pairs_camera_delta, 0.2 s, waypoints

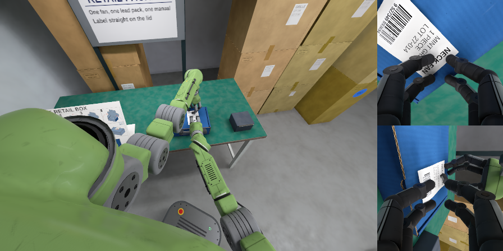R 32 -25 824, -7 -47 88, -4 -88 -48, 14, tips 19 -15 146, 18 15 146, -18 15 146, -18 -15 147. L 26 -106 923, 0 57 82, -76 -53 37, 16, tips 18 16 145, 18 -16 146, -18 -15 146, -18 16 146. Base. Camera 788, 0 -58 -81

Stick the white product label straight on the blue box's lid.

R: position x=+4 y=+12 z=-12 rotation rx=+0.4 ry=+0.0 rz=+0.0 grip=+1 thumb thumb_x=+0 thumb_y=+0 thumb_z=+0 index index_x=+0 index_y=+0 index_z=+0 middle middle_x=+0 middle_y=+0 middle_z=+0 ring ring_x=+0 ring_y=+0 ring_z=-1 | L: position x=-2 y=+9 z=+4 rotation rx=-0.3 ry=+0.0 rz=+0.0 grip=+3 thumb thumb_x=+0 thumb_y=+1 thumb_z=+1 index index_x=+0 index_y=-1 index_z=+1 middle middle_x=+0 middle_y=-2 middle_z=+1 ring ring_x=+0 ring_y=+0 ring_z=+0 | base forward=+0 left=+0 turn_left=+0.0
